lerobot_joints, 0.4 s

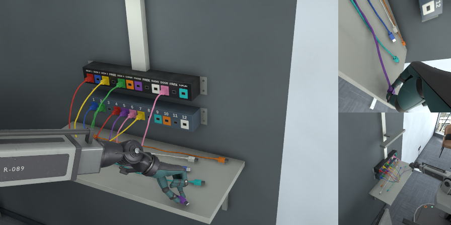R joints 26 71 49 -32 -31 -3, 580 -335 33, -14 -51 -85, 98 -22 -3, 0, tips 17 36 122, 17 61 122, 7 32 70, -8 29 64, -17 31 57. Torso joints 688. Base. Camera -254 -810 820, 76 45 -46, 49 -87 -5
{"j1.pos": 26.3, "j2.pos": 70.7, "j3.pos": 48.6, "j4.pos": -32.1, "j5.pos": -31.0, "j6.pos": -3.1, "grip.pos": 0, "thumb_x.pos": 17.2, "thumb_y.pos": 36.0, "thumb_z.pos": 122.1, "index_x.pos": 16.6, "index_y.pos": 60.7, "index_z.pos": 122.0, "middle_x.pos": 6.7, "middle_y.pos": 32.3, "middle_z.pos": 70.1, "ring_x.pos": -8.0, "ring_y.pos": 28.5, "ring_z.pos": 63.6, "little_x.pos": -17.5, "little_y.pos": 30.9, "little_z.pos": 56.5, "t1.pos": 688.1, "forward.pos": 0.0, "left.pos": 0.0, "turn_left.pos": 0.0}

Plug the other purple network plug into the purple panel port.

{"j1.pos": 31.7, "j2.pos": 73.9, "j3.pos": 22.1, "j4.pos": 7.0, "j5.pos": -37.1, "j6.pos": -39.5, "grip.pos": 1, "thumb_x.pos": 19.6, "thumb_y.pos": 59.2, "thumb_z.pos": 112.0, "index_x.pos": 19.5, "index_y.pos": 39.9, "index_z.pos": 115.1, "middle_x.pos": 6.6, "middle_y.pos": 32.8, "middle_z.pos": 70.5, "ring_x.pos": -8.4, "ring_y.pos": 28.8, "ring_z.pos": 62.5, "little_x.pos": -16.0, "little_y.pos": 31.0, "little_z.pos": 57.6, "t1.pos": 688.2, "forward.pos": 0.0, "left.pos": 0.0, "turn_left.pos": 0.0}
